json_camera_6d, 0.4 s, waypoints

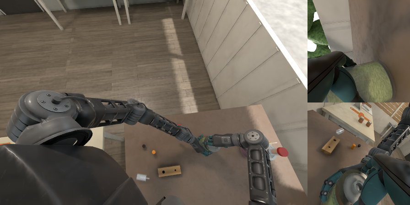R 354 245 704, 0 36 93, -100 -5 2, 63, tips 15 -6 124, 15 99 125, 7 44 74, -10 40 66. L 353 288 809, 85 -1 53, -24 -91 35, 96, tips 14 11 123, 20 -103 125, 4 -98 126, -12 -97 123. Base. Head 52 69. Camera 921, 0 -36 -93
{"right": {"position": [0.354, 0.245, 0.704], "rotation": [-0.050, 0.933, -0.357, -0.999, -0.046, 0.020], "gripper": 0.063, "thumb": [0.015, -0.006, 0.124], "index": [0.015, 0.099, 0.125], "middle": [0.007, 0.044, 0.074], "ring": [-0.010, 0.040, 0.066]}, "left": {"position": [0.353, 0.288, 0.809], "rotation": [-0.478, 0.424, 0.769, -0.236, -0.906, 0.352], "gripper": 0.096, "thumb": [0.014, 0.011, 0.123], "index": [0.020, -0.103, 0.125], "middle": [0.004, -0.098, 0.126], "ring": [-0.012, -0.097, 0.123]}, "base": [0.000, 0.000, 0.000], "head": [0.901, 1.202]}

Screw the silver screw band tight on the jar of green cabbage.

{"right": {"position": [0.353, 0.245, 0.706], "rotation": [-0.532, 0.791, -0.302, -0.847, -0.495, 0.195], "gripper": 0.046, "thumb": [0.016, 0.029, 0.124], "index": [0.017, 0.069, 0.127], "middle": [0.007, 0.044, 0.069], "ring": [-0.010, 0.040, 0.061]}, "left": {"position": [0.353, 0.288, 0.809], "rotation": [-0.480, 0.421, 0.770, -0.235, -0.907, 0.349], "gripper": 0.081, "thumb": [0.013, -0.010, 0.127], "index": [0.019, -0.092, 0.128], "middle": [0.004, -0.091, 0.126], "ring": [-0.012, -0.093, 0.123]}, "base": [0.000, 0.000, 0.000], "head": [0.900, 1.201]}
